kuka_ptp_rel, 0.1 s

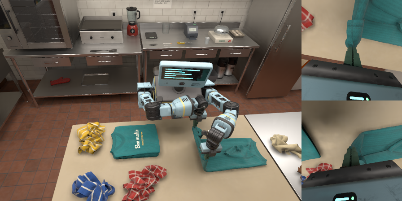R joints 144 0 -84 97 113 -93 99, 361 88 1021, 1 0 -100, -1 100 0, 2. L joints 141 11 -96 58 -73 98 -133, 618 84 1022, 1 0 -100, 0 100 0, 2. Torso joints 339. Base. Camera 1173 -344 2004, -74 10 -67, 11 99 3

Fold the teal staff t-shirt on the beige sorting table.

R: PTP_REL {A1 0.01, A2 -0.14, A3 -0.02, A4 -0.16, A5 0.00, A6 -0.03, A7 -0.02}
R: GRIP(0.0)
L: PTP_REL {A1 -0.01, A2 0.13, A3 0.01, A4 0.11, A5 0.00, A6 -0.03, A7 -0.02}
L: GRIP(0.0)
SET_base({forward 0.0, left 2.2, turn_left 0.00})
